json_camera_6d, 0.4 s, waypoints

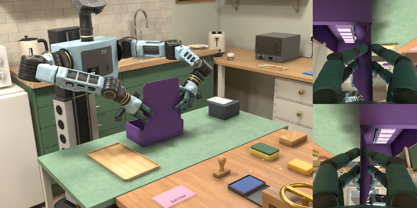R -41 54 1514, 61 53 59, -58 -22 79, 2, tips 19 -14 129, 19 4 129, -19 12 128, -19 -14 129. L 91 18 1601, -54 82 -18, 58 21 -79, 4, tips 19 18 130, 19 -2 129, -19 -19 130, -19 18 130. Base. Camera 653, -4 -95 -31
{"right": {"position": [-0.041, 0.054, 1.514], "rotation": [-0.542, 0.822, -0.173, -0.579, -0.217, 0.786], "gripper": 0.002, "thumb": [0.019, -0.014, 0.129], "index": [0.019, 0.004, 0.129], "middle": [-0.019, 0.012, 0.128], "ring": [-0.019, -0.014, 0.129]}, "left": {"position": [0.091, 0.018, 1.601], "rotation": [0.611, 0.528, 0.590, 0.580, 0.209, -0.787], "gripper": 0.004, "thumb": [0.019, 0.018, 0.130], "index": [0.019, -0.002, 0.129], "middle": [-0.019, -0.019, 0.130], "ring": [-0.019, 0.018, 0.130]}, "base": [0.000, 0.000, 0.000]}

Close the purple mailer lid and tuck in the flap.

{"right": {"position": [-0.041, 0.054, 1.514], "rotation": [-0.542, 0.822, -0.174, -0.579, -0.216, 0.786], "gripper": 0.000, "thumb": [0.019, -0.002, 0.125], "index": [0.019, -0.018, 0.116], "middle": [-0.019, 0.003, 0.125], "ring": [-0.019, 0.003, 0.122]}, "left": {"position": [0.091, 0.018, 1.602], "rotation": [0.611, 0.527, 0.591, 0.581, 0.209, -0.786], "gripper": 0.000, "thumb": [0.019, 0.007, 0.126], "index": [0.019, 0.012, 0.121], "middle": [-0.019, -0.004, 0.125], "ring": [-0.019, 0.003, 0.124]}, "base": [0.000, 0.000, 0.000]}
